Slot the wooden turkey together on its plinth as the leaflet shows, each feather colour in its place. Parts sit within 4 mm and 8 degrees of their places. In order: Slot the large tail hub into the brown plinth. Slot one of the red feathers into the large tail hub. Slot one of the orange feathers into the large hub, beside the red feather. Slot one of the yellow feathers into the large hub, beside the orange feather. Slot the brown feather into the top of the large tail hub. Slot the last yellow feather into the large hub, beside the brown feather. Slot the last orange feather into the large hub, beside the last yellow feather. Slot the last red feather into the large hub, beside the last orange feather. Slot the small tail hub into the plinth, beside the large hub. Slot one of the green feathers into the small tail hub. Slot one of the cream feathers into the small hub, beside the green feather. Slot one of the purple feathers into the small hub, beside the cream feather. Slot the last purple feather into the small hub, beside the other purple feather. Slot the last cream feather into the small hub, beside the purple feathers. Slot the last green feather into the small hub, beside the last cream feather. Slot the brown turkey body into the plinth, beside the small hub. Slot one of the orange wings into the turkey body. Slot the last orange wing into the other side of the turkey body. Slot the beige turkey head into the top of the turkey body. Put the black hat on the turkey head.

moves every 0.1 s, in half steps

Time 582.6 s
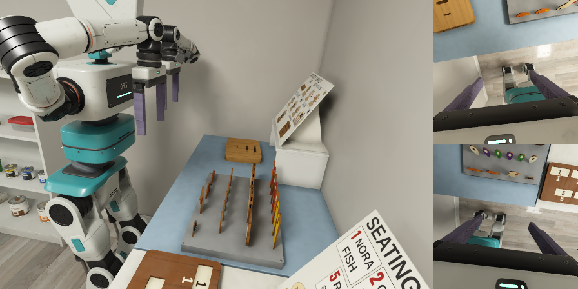C523 R461569431500600500482500402128e421514368 L462572508500600500482500402128e474523580

hold
B500500498
B500500492
B500500483
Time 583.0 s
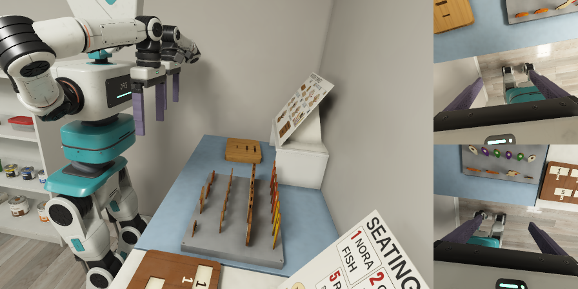C523 R460569430500600500480500402128e420514368 L462572507500600500480500402128e475523579

B500500474
R499500498 B500500466
B500500458
B500500451
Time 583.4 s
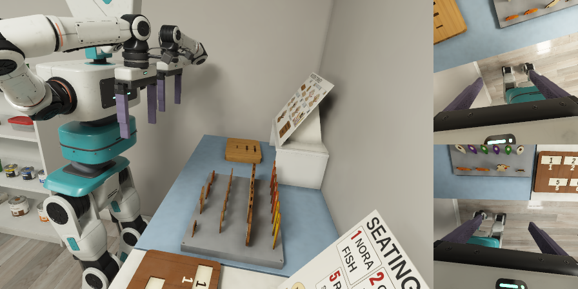C523 R453569422500600500469500405128e407514365 L464572498500600500469500405128e484523570

L500500497 B500500444
R499500498 B500500438
B500500433
B500500429
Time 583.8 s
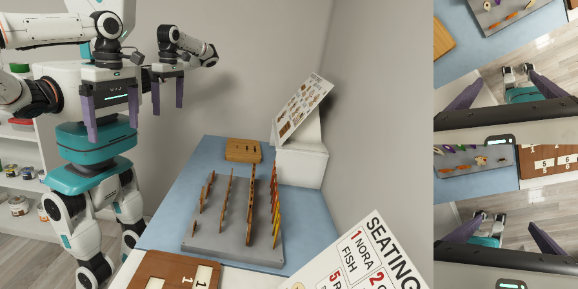C523 R438569410500600500451500413128e384514364 L464572483500600500451500413128e497523550

B500500425
B500500422
B500500420
B500500419
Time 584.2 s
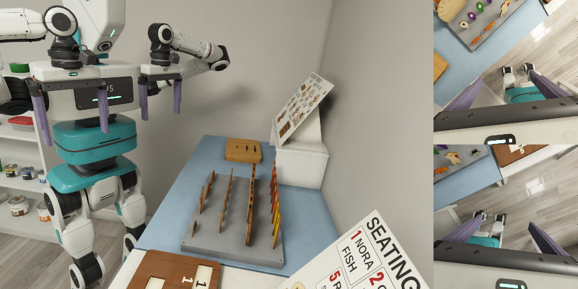C523 R418569401500600500432500427128e354514368 L460572465500600500432500427128e509523522

B500500419
B500500420
B500500422
B500500424
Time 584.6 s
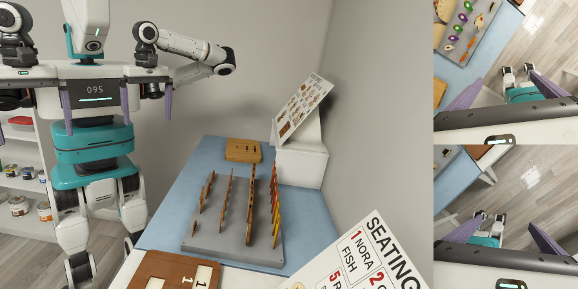C523 R396569396500600500416500446128e326514380 L453572448500600500416500446128e513523492

B500500428
B500500432
B500500437
B500500443
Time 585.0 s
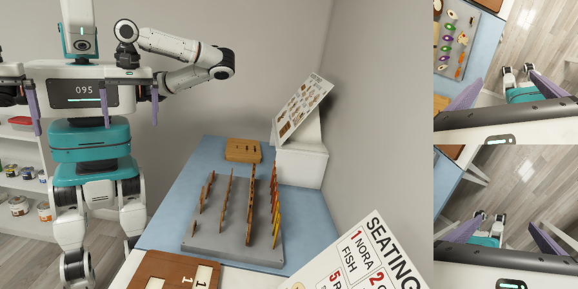C523 R377569396500600500407500464128e304514396 L443572436500600500407500464128e511523465

B500500450
B500500456
L501500502 B500500464
B500500472
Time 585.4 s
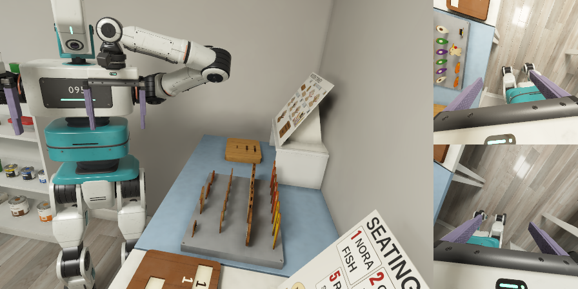C523 R365569398500600500403500476128e293514408 L436572429500600500403500476128e507523449

R502500499 B500500480
B500500489
R503500500 B500500498
B502500507
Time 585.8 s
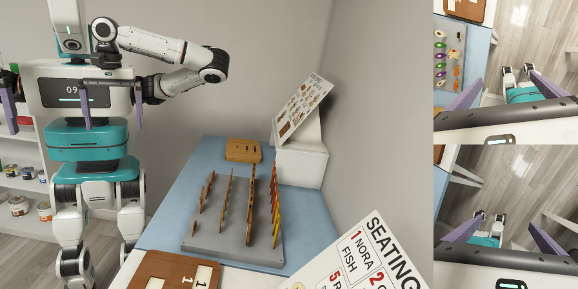C523 R363569399500600500402500478128e290514412 L434572428500600500402500478128e505523444

B505500515
B508500524
L502500499 B510500533
R502500499 L503500500 B512501541
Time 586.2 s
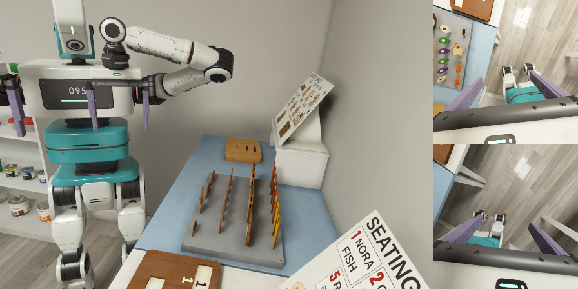C523 R372569393500600500405500470128e296514402 L440571429500600500404500470128e509523450

B515501548
B517501555
B519501561
B520501567
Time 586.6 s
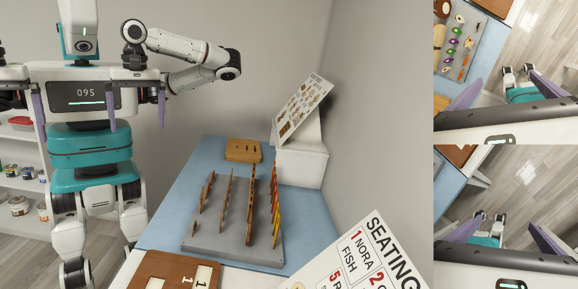C523 R391569385500600500411500454128e314514381 L452572431500600500411500454128e516523463

L501500502 B521501571
B523502575
R501500502 B524502578
R503500500 B524502580
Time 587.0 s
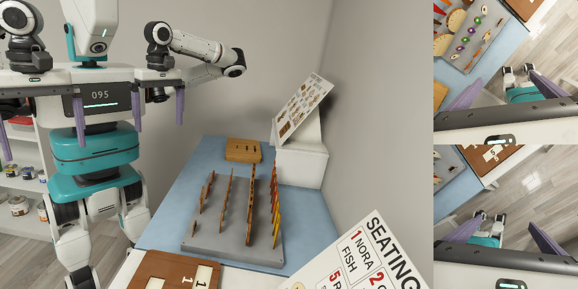C523 R419569379500600500424500435128e344514358 L467572438500600500424500435128e522523484

B524502581
B524502580
B524501579
B523501577
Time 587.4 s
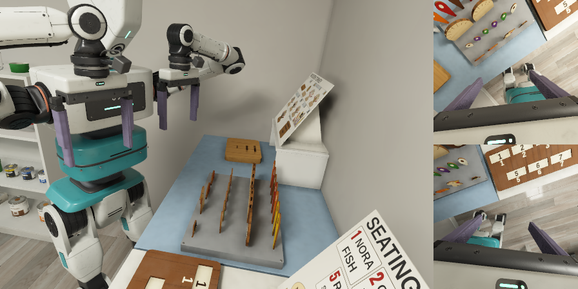C523 R448569379500600500443500418128e381513341 L481572449500600500443500418128e522523507

B522502574
B521502569
B520501564
B518500559
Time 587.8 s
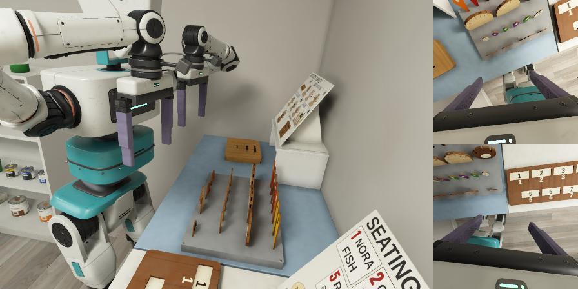C523 R473569386500600500461500408128e416513334 L490572461500600500461500408128e518523526

B516501552
B514501545
R498500501 B511500537
R499500498 L499500498 B509500529
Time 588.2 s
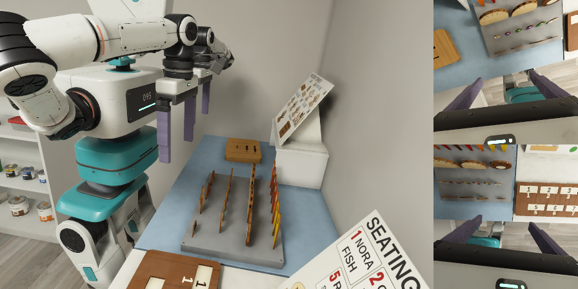C523 R487569392500600500473500404128e440513333 L494572469500600500473500404128e513523538

R497500497 B506500521
B503500512
L500500500
hold
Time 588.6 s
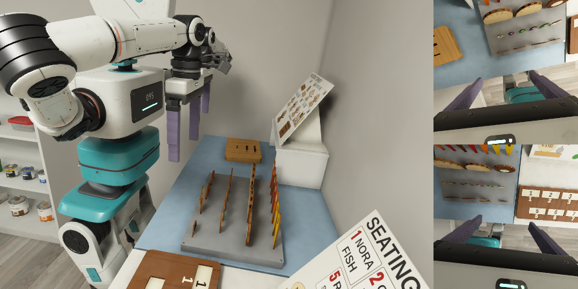C523 R490569394500600500476500403128e446514334 L495572471500600500476500403128e511523541

R499500498
hold
hold
hold
R493500482505500496500 L500496500500494500500
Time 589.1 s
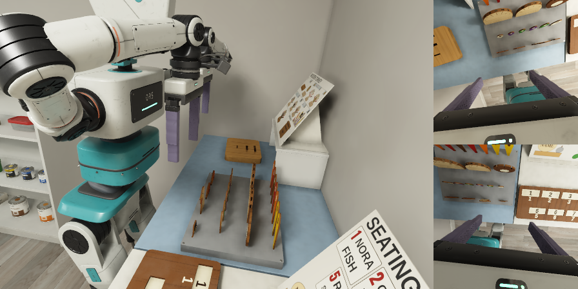C523 R489569394500600500476500403128e446514334 L495572471500600500476500403128e511523541

R488500463508500491500 L504494499502488499460
R480500449511500488500 L512498498502480496460
R478500440512500487500 L521504500503472495460
R477500436514500486500 L533512501503468495500
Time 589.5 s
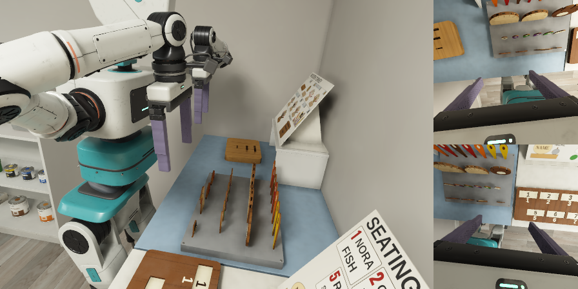C523 R486569383509599508477510403128e432524324 L497571471502600501491502400116e511522541

R478498437514500486500 L541518499503466495460
R478498440512500487500 L546524498503466495460
R480500446511500488500 L551528499503464495460
R485500458508500491500 L552532500503464495460e505506493
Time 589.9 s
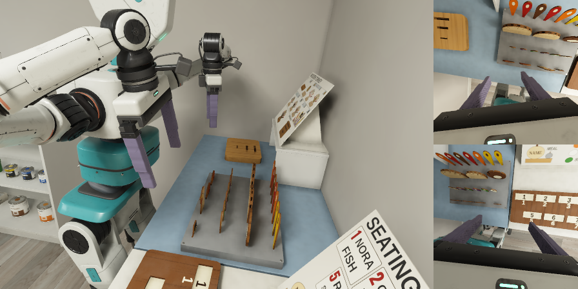C523 R481569370520596519479523405128e414539318 L507576470505600505518504402072e512524540

R489500468505500493500 L554532499505466493460e505502493
R493500482 L554532499505466493476
L551532499503464495500
L551532499502464493500
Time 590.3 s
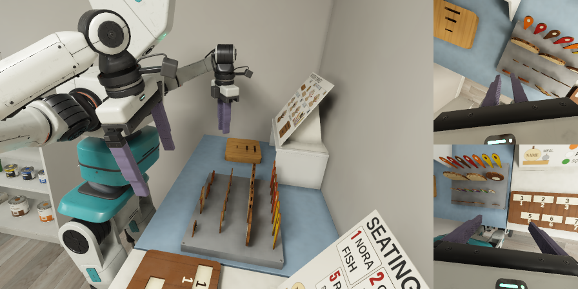C523 R479569366523595521479526406128e409544317 L519584470506599510544506410026e514525538

L551532499502466493500
L548530498502466493500
L548530498505466493500
L550528500505466493500
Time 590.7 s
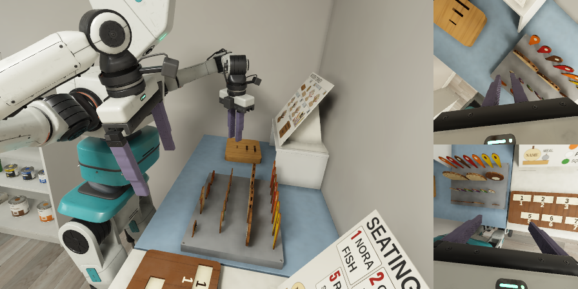C523 R479569366523595521479525406128e410543317 L530591470507599515566506425026e516528534

L548528498502464493500
L547528500502464493500
L545528501505466493500e508504478
L543530501503466495500
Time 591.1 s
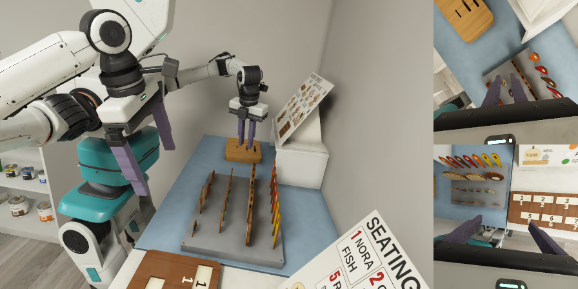C523 R479569366523595521479525405128e410543317 L540597470507598520584505446026e518530529

L540534501502466493500
L534544500502466493500
L528552500503466495500
L520558502503470495500
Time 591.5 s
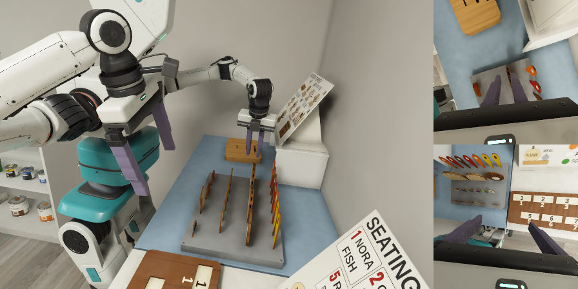C523 R479569366523595521479525406128e410543317 L548606470505597524595502470026e521534524

L511560501503476495500
L504556502502484496500
L502548499
L500538500
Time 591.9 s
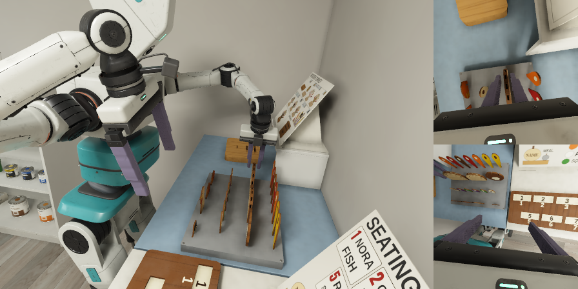C523 R479569366523595521479525406128e410543317 L550618470504596526599500483026e522540522

L500528500499500498500
L500518500
L499510498
hold
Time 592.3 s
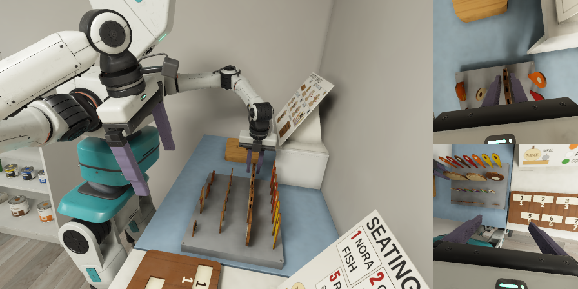C523 R479569366522595521479525406128e410543317 L550623470505597526599500483026e523542522

L500500500
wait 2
L501502502
L503502503500500500474
hold
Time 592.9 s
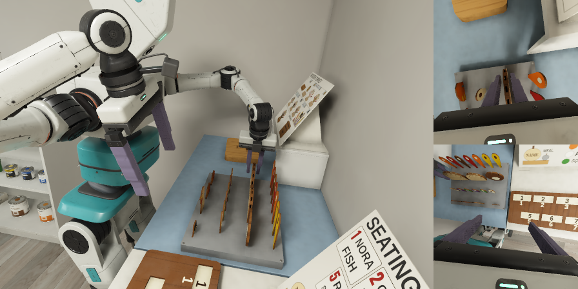C523 R479569366522595521479525406128e410543317 L550623470505597525599500483026e523542522

hold
hold
hold
hold
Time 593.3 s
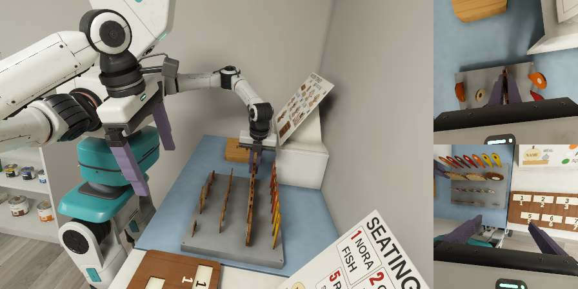C523 R479569366522595521479525406128e410543317 L550623470505597525599500483010e523542522

hold
hold
L500484500
L501468502
L503466510
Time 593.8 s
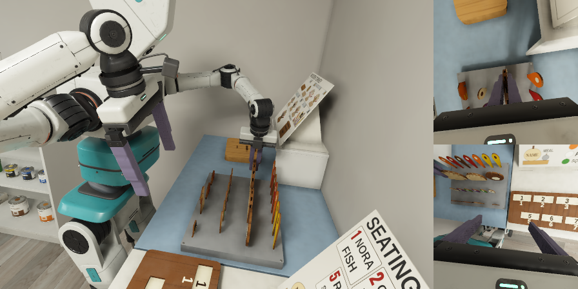C523 R479569366523595521479525406128e410543317 L550619470505597525598500483010e522541523

L505476525500498500500
L507484549e488484542
L511488572
L514492591501498502500
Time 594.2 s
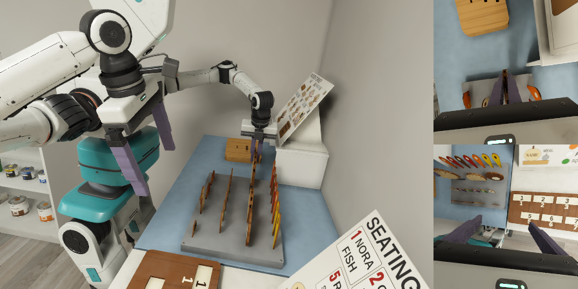C523 R479569366523595521479525406128e410544317 L552616483505597525599500484010e520538532

L515494602
L516492606500498500500
L516492606500498500500
L516492606
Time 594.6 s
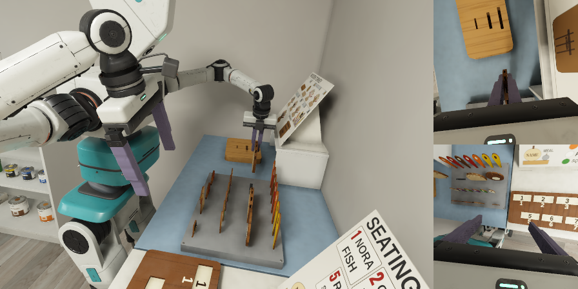C523 R479569366523595521479526406128e410544317 L556614506504597525599500485010e513539549

L517490604501496502500
L518488605502496499500e458502556
L516486606502496499500e459500550
L515490605e461504543
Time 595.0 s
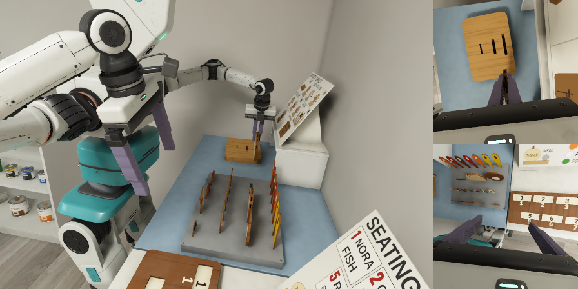C523 R479569366523595521479525406128e409543317 L560612530503597525599500488010e504540562

R500500500 L517494604500498500500
L518496605500498500500
L517496604
L515500595503498500500
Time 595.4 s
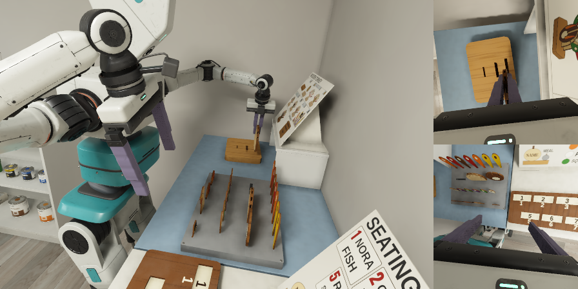C523 R479569366523595521479525406128e410544317 L564611552503597525599500489010e496543570

L514504585
L511508569502498499500
L508510550
L506514529
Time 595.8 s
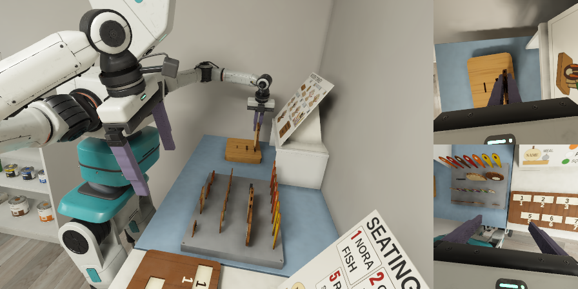C523 R479569366523595521479525406128e410544317 L566613566503597526600500490010e493545572

L503520513
L501518504
L500512500
hold
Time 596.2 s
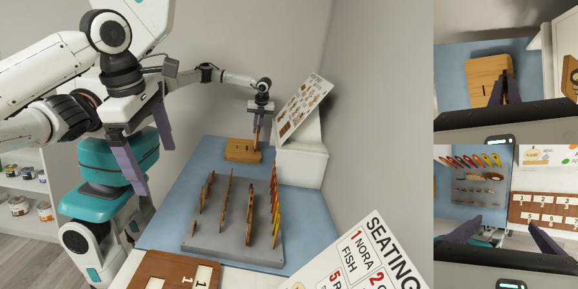C523 R479569366522595521479525406128e410544317 L566617567503597526600500490010e493546573

L500502500
hold
hold
L499500498
hold
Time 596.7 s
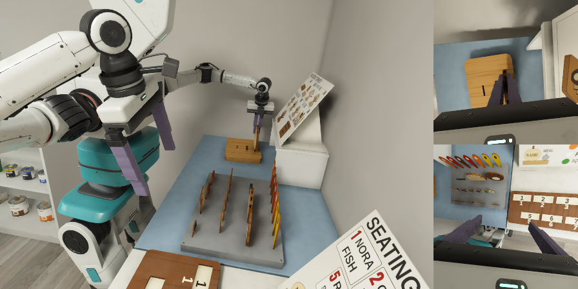C523 R479569366522595521479525406128e410544317 L566617567503597526600500490010e493546573

L500500500
L501504502
L500506503
L498508501
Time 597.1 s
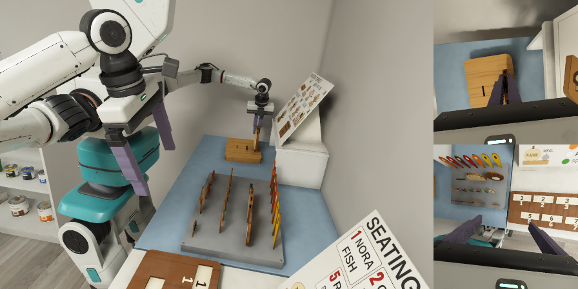C523 R479569366522595521479525406128e410544317 L566618567503597526600500490010e493546573

L500510500
L500512500
L500510500
L500510500
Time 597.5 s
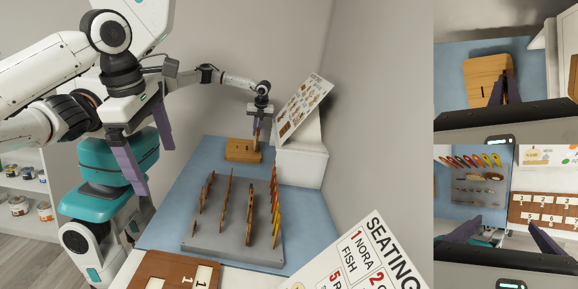C523 R479569366522595521479525406128e410544317 L566620567503597526600500490010e493547573

L500512500
L499512498
L499508498
hold
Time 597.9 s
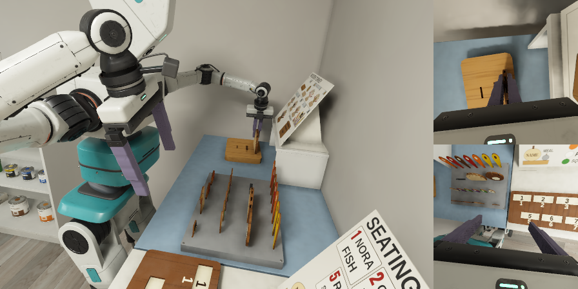C523 R479569366522595521479525406128e410544317 L566622567503597526600500490010e494547573

hold
L495500478e505492496
L490500454500502500500e505492496
L486502433498504501500e508494494
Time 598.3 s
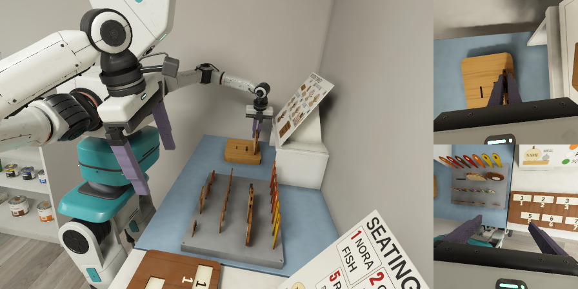C523 R479569366522595521479525405128e410543317 L565622562504596527599499489010e494546573

L483504428497504503500e511494491
L485504429497502503500
L486504431497502503500
L486504431497504503500
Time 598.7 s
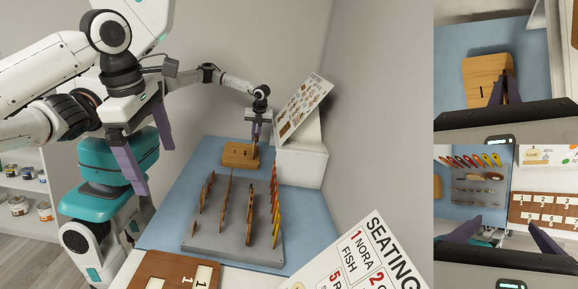C523 R479569366522595521479525405128e410543317 L562622549504596527599499487010e496545570

L485504429
L485502429497502503500
L485502432497504503500
L487502438
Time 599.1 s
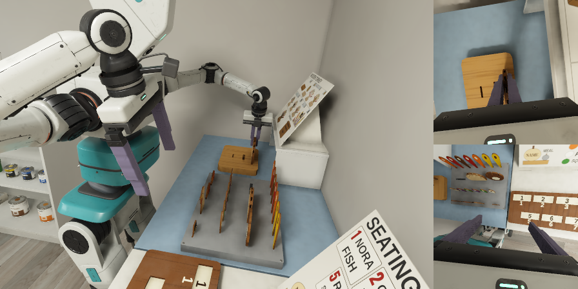C523 R479569366522595521479525406128e410543317 L559622535504596526599500484010e500544567

L489502447497502500500
L493504470
hold
L499504496
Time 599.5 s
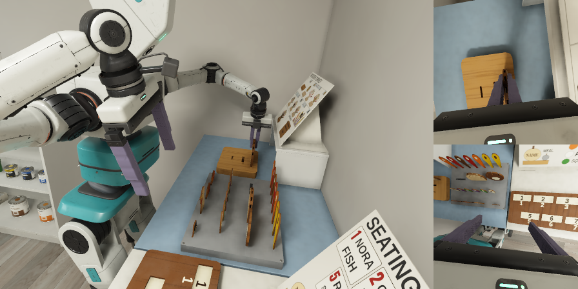C523 R479569366523595521479525405128e410543317 L558622531505596526599499483010e502544565

hold
L499504496498500501500
hold
L500500500500500500500
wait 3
L500500500500500500516
hold
hold
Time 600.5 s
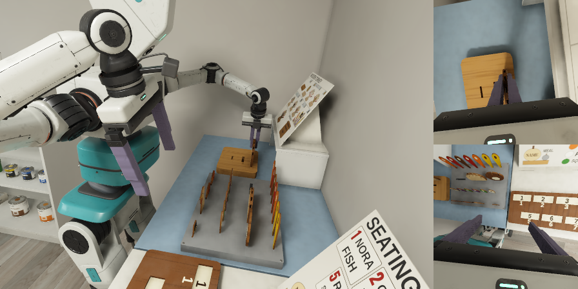C523 R479569366522595521479525406128e410543317 L558622531505597526599499483010e502544565

hold
hold
hold
L502498499
L499484493
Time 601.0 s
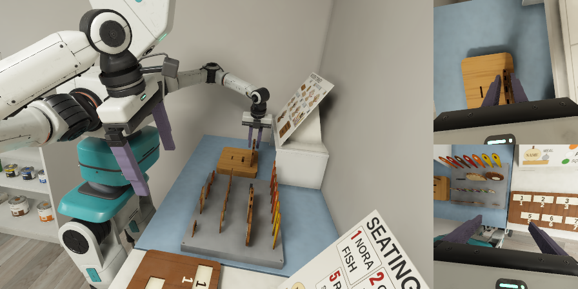C523 R479569366523595521479525406128e410543317 L558622531505597526599500483026e502544565

L497466487
L496444480503500500500
L498428473507500499492
L499420462512500498500
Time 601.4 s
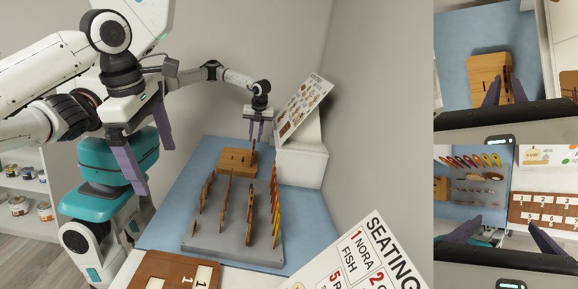C523 R479569366522595521479525406128e410543317 L558611527505596528599499483026e503540563

L502420449514500498500
L507432434516500500500
L510450419514500498500e544456413
L512474409514500498500e540450398
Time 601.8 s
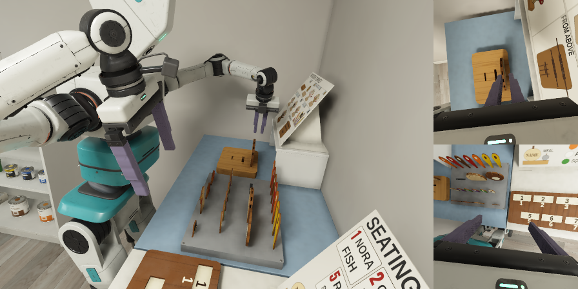C523 R479569366522595521479525405128e410543317 L559596512507592538599500483018e511532548

L515492406514500498500e539468391
L515504403513500497500e534482388
L514510402510500497500e524484383
L514510402509500498500
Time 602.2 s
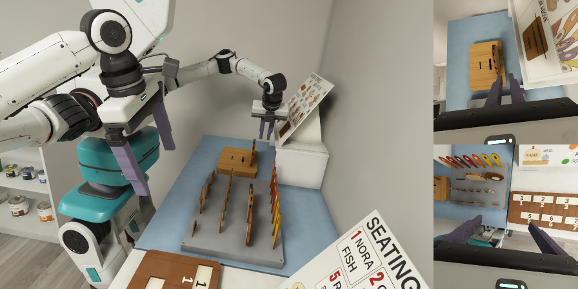C523 R479569366522595520479525405128e410543317 L562596491508588547599500483018e518526523

L513512400507502496500
L511518402506502498500
L511520404506500498500
L511524407506500498500
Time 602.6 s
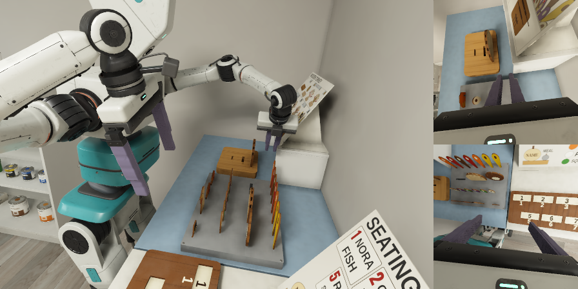C523 R479569366522595520479525405128e410543317 L564599469508585552599500484018e520531497

L510530416506502498500
L507536434507502496500
L507540452507502496500
L507542474504502499500
